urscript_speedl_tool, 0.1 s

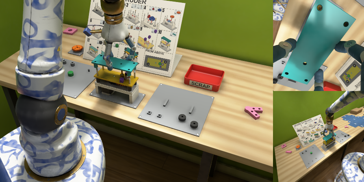R -77 543 877, 1 100 2, 42 -2 91, 68, tips 0 -49 146, 34 19 146, -33 20 146. Base. Camera 694, -1 62 79, 100 1 0

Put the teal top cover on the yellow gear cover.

speedl(in_tool([0.000, 0.004, 0.011, 0.00, 0.00, 0.00]), a=5)
rq_move(161)
set_thumb([0.000, 0.000, 0.000])
set_index([0.000, 0.000, 0.000])
set_middle([0.000, 0.000, 0.000])
set_base([0.000, 0.000, 0.00])
